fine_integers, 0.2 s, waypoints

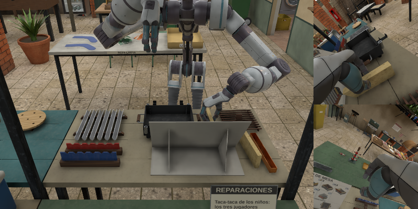R 814 -61 561, 0 0 -100, 100 0 0, 30, tips 21 33 153, 30 83 155, 6 83 154. L 548 188 76, 1 0 -100, -21 98 0, 15, tips 21 -39 153, 30 -74 155, 6 -75 154. Base. Camera 1774 147 892, -84 -17 -52, -19 98 -2
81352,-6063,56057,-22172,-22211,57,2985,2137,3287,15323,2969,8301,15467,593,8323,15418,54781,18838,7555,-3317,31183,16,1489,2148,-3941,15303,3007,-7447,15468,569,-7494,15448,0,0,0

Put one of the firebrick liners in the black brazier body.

81368,-5979,56013,-22218,-22207,1,2978,2162,3314,15347,2966,8316,15499,595,8271,15437,54781,18838,8555,-3319,31158,62,0,2442,-6992,14201,2888,-5452,14667,657,-6399,14948,3,25,4
